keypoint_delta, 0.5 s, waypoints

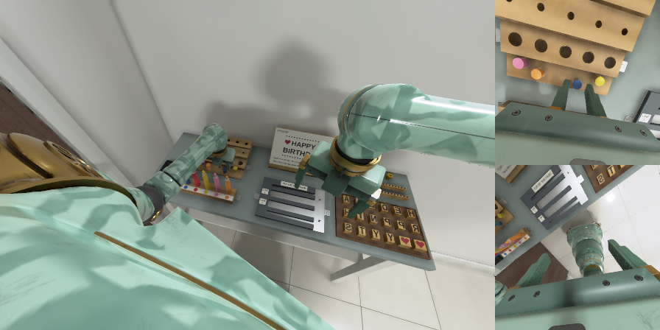R 165 358 195, 0 100 0, 81 0 -59, 110. L -100 635 494, 5 98 17, 97 0 -26, 30. Base. Camera 1489, 0 79 62, 100 0 0

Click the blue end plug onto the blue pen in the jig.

R500500500 L500525501 B500500500
